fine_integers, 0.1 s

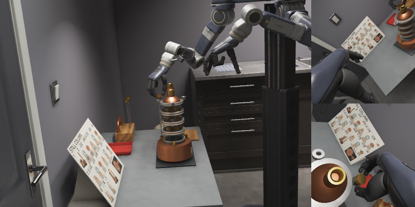R 502 -243 333, -1 -1 -100, 100 -4 -1, 32, tips 15 23 124, 24 70 125, 6 71 125, -10 40 66, -21 39 60. L 513 229 492, 0 0 -100, -64 77 0, 96, tips 15 12 123, 24 -106 124, 6 -106 125, -10 -41 66, -21 -39 60. Base. Camera 1533 1309 753, -53 -81 -24, -83 56 -8
50157,-24274,33284,22660,21749,-138,3219,1510,2320,12395,2409,7014,12531,644,7064,12482,-1013,3998,6597,-2133,3893,5954,51259,22857,49157,10685,-29528,10,9600,1545,1218,12305,2388,-10636,12408,591,-10587,12542,-1027,-4057,6587,-2120,-3888,5966,0,0,0

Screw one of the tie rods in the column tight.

50295,-24343,33214,17565,26085,3,3235,1534,2352,12397,2410,7009,12530,644,7070,12479,-1017,3985,6590,-2113,3899,5979,51355,22871,49119,10682,-29525,-5,9600,1540,1206,12241,2386,-10667,12370,587,-10570,12534,-1036,-4059,6532,-2087,-3924,5962,4,6,0
